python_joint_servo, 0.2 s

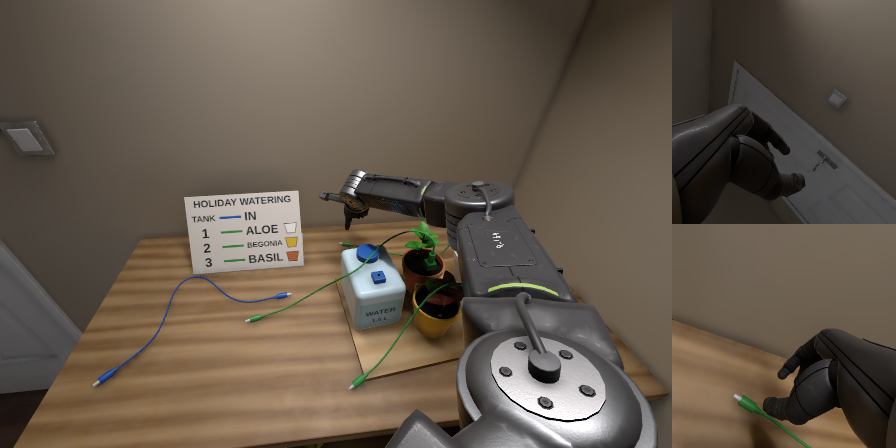R joints 72 66 -89 62 56 -50 76, 573 -593 92, 12 7 -99, 50 -87 0, 14, tips 13 21 105, 13 58 106, 5 37 62, -9 34 55, -18 32 50. L joints -1 19 -1 132 10 -34 2, 532 210 251, 85 -4 -53, -52 20 -83, 14, tips 13 -21 105, 13 -58 105, 6 -37 62, -8 -33 55, -18 -34 49. Torso joints 800. Base. Head -46 37. Camera 113 -64 624, 55 -57 -61, -72 -70 0
right.servo_j([1.258, 1.149, -1.560, 1.083, 0.978, -0.868, 1.332])
right.gripper.move(0.014)
right.move_thumb(0.013, 0.021, 0.105)
right.move_index(0.013, 0.058, 0.106)
right.move_middle(0.005, 0.037, 0.062)
right.move_ring(-0.009, 0.034, 0.055)
right.move_little(-0.018, 0.032, 0.050)
left.servo_j([-0.020, 0.328, -0.013, 2.303, 0.176, -0.596, 0.043])
left.gripper.move(0.014)
left.move_thumb(0.013, -0.021, 0.105)
left.move_index(0.013, -0.058, 0.105)
left.move_middle(0.006, -0.037, 0.062)
left.move_ring(-0.008, -0.033, 0.055)
left.move_little(-0.018, -0.034, 0.049)
torso.move(0.800)
base.move(0.000, 0.000, 0.000)
head.move(-0.802, 0.652)

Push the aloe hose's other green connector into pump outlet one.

right.servo_j([1.252, 1.131, -1.593, 1.053, 0.986, -0.834, 1.345])
right.move_little(-0.018, 0.032, 0.049)
left.servo_j([-0.017, 0.328, -0.013, 2.305, 0.176, -0.601, 0.044])
left.move_index(0.013, -0.059, 0.106)
left.move_middle(0.006, -0.037, 0.061)
torso.move(0.799)
